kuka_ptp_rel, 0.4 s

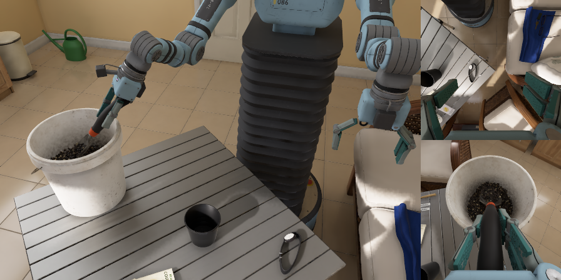R joints 45 17 74 -14 -97 -139, 542 -444 274, 28 -50 -82, -84 -54 5, 30. L joints 69 0 46 0 -114 0, 553 211 309, 0 0 -100, 0 100 0, 120. Torso joints 359. Camera 1184 36 806, -74 -22 -63, -27 96 -1

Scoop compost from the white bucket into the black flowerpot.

R: PTP_REL {A1 -4.78, A2 -2.68, A3 13.04, A4 -5.40, A5 -3.09, A6 11.62}
R: GRIP(1.3)
L: PTP_REL {A1 0.14, A2 -0.04, A3 -0.36, A4 -0.04, A5 0.19, A6 0.03}
